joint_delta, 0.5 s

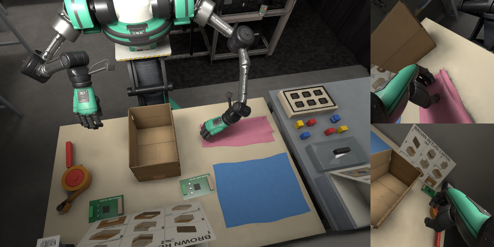R joints 49 48 -35 127 44 -99 50, 464 -180 1055, 0 -1 -100, 100 -1 0, 34, tips 15 22 124, 21 71 125, 4 71 125, -12 71 122, -27 74 109. L joints 51 56 -63 77 109 -67 -85, 468 270 816, 0 -1 -100, -1 100 -1, 32, tips 15 -23 124, 21 -70 125, 4 -70 125, -12 -71 122, -27 -72 110. Torso joints 297. Base. Camera 921 64 1711, -50 9 -86, 17 99 0

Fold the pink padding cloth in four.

R501499499499500499500500t500500500i500500500m500500500r500500500l500500500 L497495499490503499493468t503468490i499519496m500512498r500510500l500510500 B500500500
